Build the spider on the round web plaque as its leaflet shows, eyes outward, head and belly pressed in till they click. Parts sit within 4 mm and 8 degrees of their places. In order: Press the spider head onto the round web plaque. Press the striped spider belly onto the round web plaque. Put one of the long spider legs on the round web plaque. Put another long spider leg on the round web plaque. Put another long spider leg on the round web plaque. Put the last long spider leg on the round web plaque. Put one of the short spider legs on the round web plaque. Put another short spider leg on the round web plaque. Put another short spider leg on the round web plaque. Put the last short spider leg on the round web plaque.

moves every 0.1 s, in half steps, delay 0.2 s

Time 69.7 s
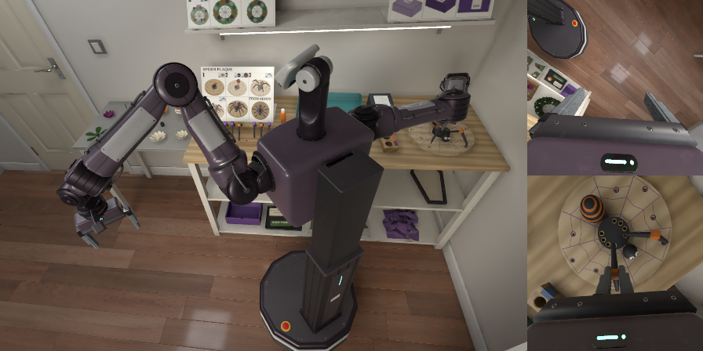C548 R695733527519596522574500432013e643647451 L379681362500600500414500450110e444583399

R499518498
R499516498
R499516498
R501516498
R499516498500500500500
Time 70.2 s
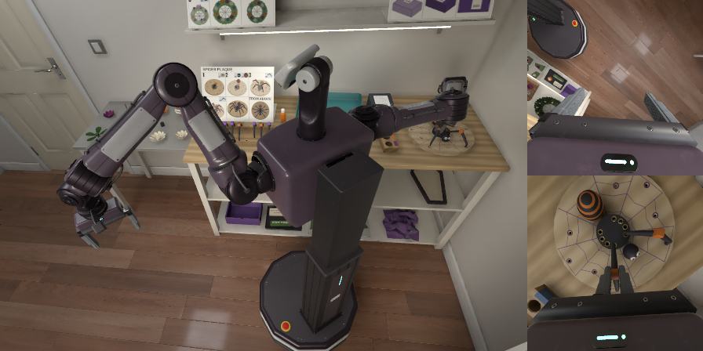C548 R695738527520596522574500432013e643648452 L379681362500600500414500450110e443583399

R501514498
hold
R499500498
hold
hold
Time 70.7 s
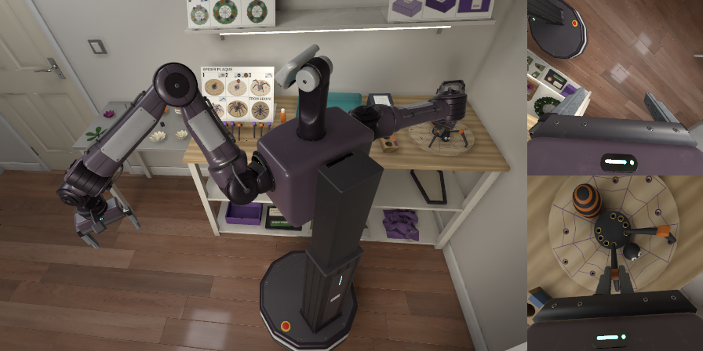C548 R695741527520596521574500432013e643649453 L379681362500600500414500450110e444583399

R501500498500500500518
hold
hold
hold
R499496498
hold
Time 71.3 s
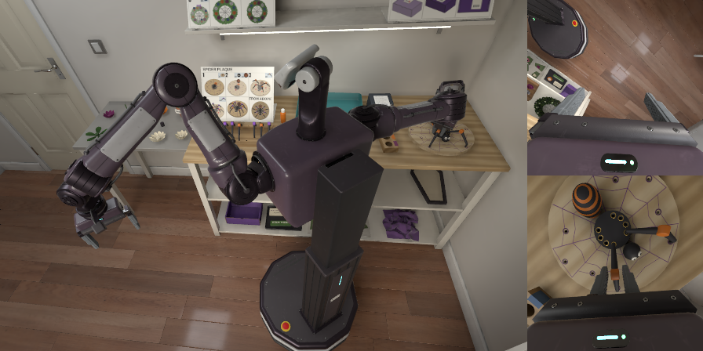C548 R695742527520596521574499432031e643649454 L379681362500600500414500450110e444583399

hold
hold
hold
R501484498
R501468498
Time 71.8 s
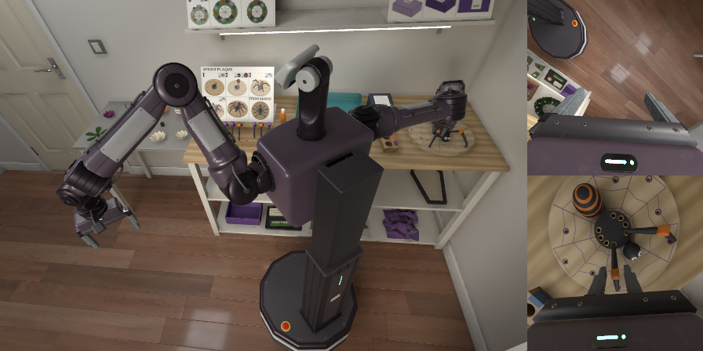C548 R695741527520596521574500432031e643649454 L379681362500600500414500450110e443583399

R499452498e503494488
R488446499e502492486
R450462503500498500500e504496478
R406484510498496501495
R382494516498494501500
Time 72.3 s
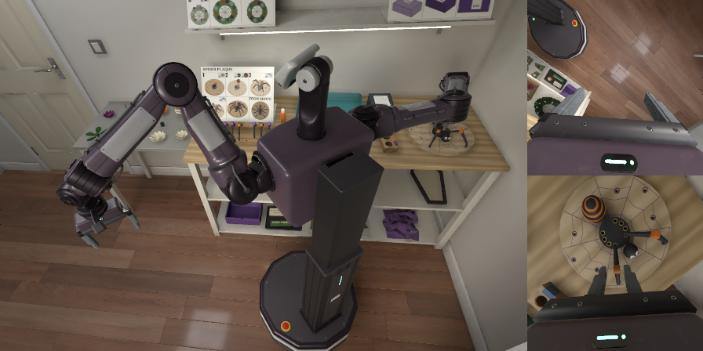C548 R691731528520596521574499433031e644647449 L379681362500600500414500450110e443583399

R371498518498492501500
R369500517498490501500
R369500517498488501500e499510512
R369498517498488501500
R369498517498488501500
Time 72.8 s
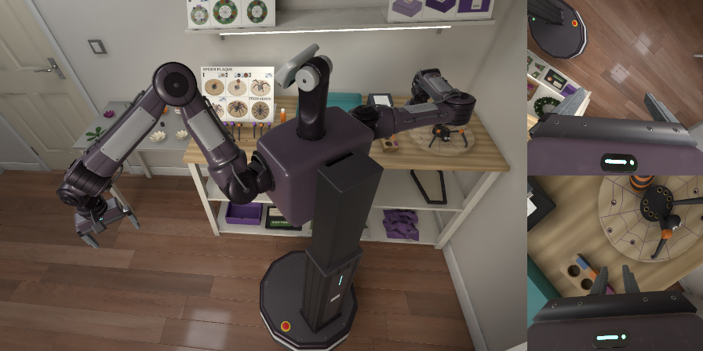C548 R656730533518596520579498439026e644647447 L379681362500600500414500450110e443583399

R372500516498488501500
R369498517497488503500
R369498517497486503500
R369500517498486501500
R370500515498486501500
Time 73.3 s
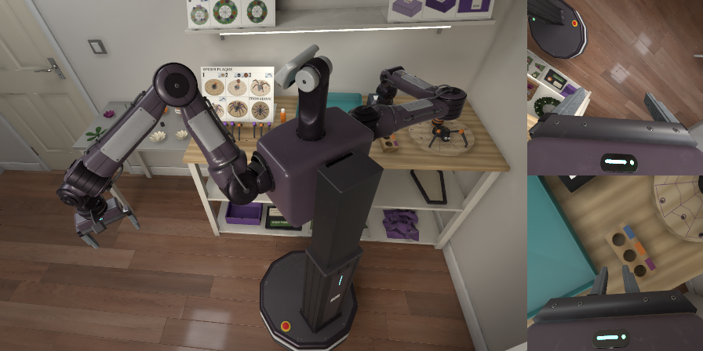C548 R620730538514597520586498449026e641648460 L379681362500600500414500450110e444583399

R370500515498486501500
R369498517498486501500
R369498517498486501500
R371498518498486501500
R371498518497486503500e426506584
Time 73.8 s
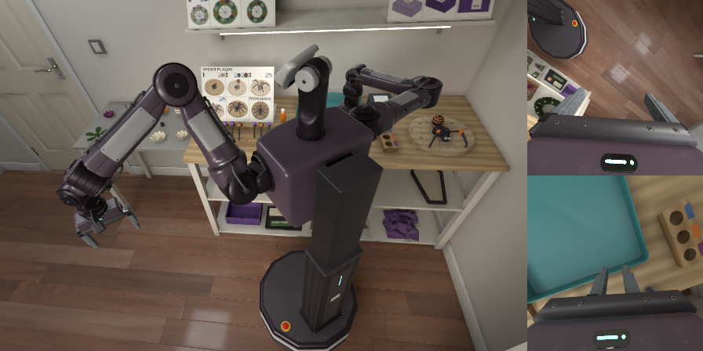C548 R584731544511597520592498461026e630651482 L379681362500600500414500450110e444583399

R370500515497486503500e417496579
R370498515498486501500e407484577
R372498516498488501500e397470568 Le498500501
R371498518499488502500e392456556
R371498518499488502500e380450547
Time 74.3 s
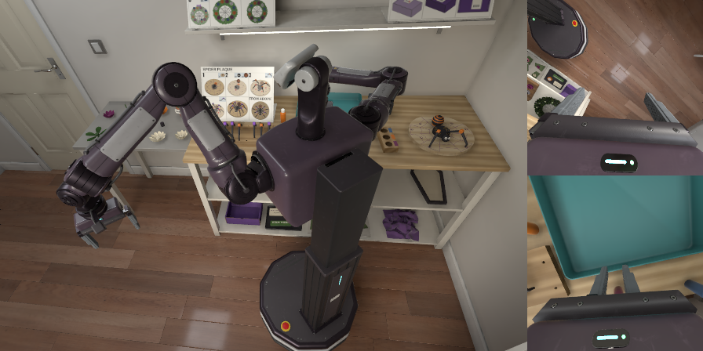C548 R547731549507598518596498473026e606648503 L379681362500600500414500450110e444583399

R371496518499488502500e375456535
R371496518499488502500e374478525
R371498518499488502500e374500514
R372500516499488502500e371508503 L502498499
R374500516499490502500
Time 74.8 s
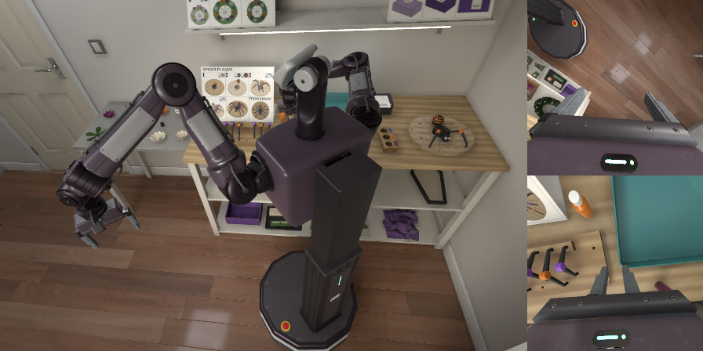C548 R511730554504598517599499484026e572640512 L378681361500600500414500450110e444583399

R382500515501492502500
R397502512501494502500
R429502510
R460504504
R485502502
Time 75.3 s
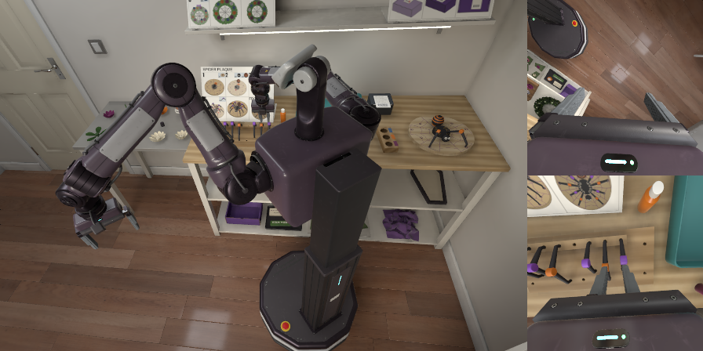C548 R481731558502599517600500491026e540645506 L378682361500600500414500450110e444583399

hold
hold
hold
hold
hold
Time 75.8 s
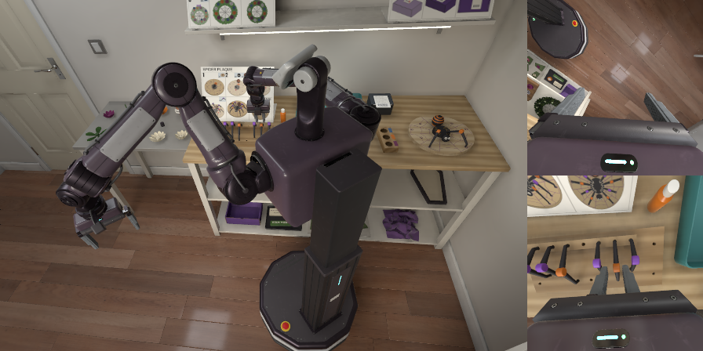C548 R479732559501598517600500491026e537646505 L379681361500600500414500450110e444583399

R507500498
R511500499
hold
hold
hold
